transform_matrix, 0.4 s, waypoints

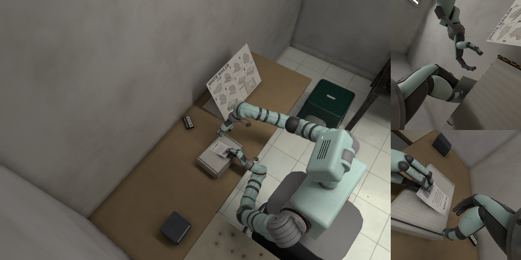R 578 -80 142, 9 -5 -99, 36 93 -1, 44, tips 13 11 104, 18 68 105, 4 68 105. L 500 -15 102, 91 22 -34, -35 1 -94, 0, tips 13 -36 103, 18 -45 104, 4 -46 104. Base. Camera 94 586 1542, 38 -35 -86, -74 -67 -6
right matrix: -0.927 0.364 0.088 0.578 0.361 0.931 -0.050 -0.080 -0.100 -0.014 -0.995 0.142; gripper: 0.044; thumb: 0.013 0.011 0.104; index: 0.018 0.068 0.105; middle: 0.004 0.068 0.105
left matrix: 0.203 -0.353 0.913 0.500 -0.975 0.011 0.221 -0.015 -0.088 -0.935 -0.342 0.102; gripper: 0.000; thumb: 0.013 -0.036 0.103; index: 0.018 -0.045 0.104; middle: 0.004 -0.046 0.104
base: 0.000 0.000 0.000

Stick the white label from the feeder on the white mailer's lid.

right matrix: -0.927 0.364 0.089 0.578 0.361 0.931 -0.048 -0.066 -0.100 -0.012 -0.995 0.142; thumb: 0.013 0.012 0.104; index: 0.018 0.067 0.105
left matrix: 0.198 -0.402 0.894 0.497 -0.974 0.017 0.224 -0.014 -0.105 -0.915 -0.389 0.093; thumb: 0.013 -0.041 0.101; index: 0.017 -0.042 0.102; middle: 0.004 -0.043 0.103
base: 0.000 0.000 0.001
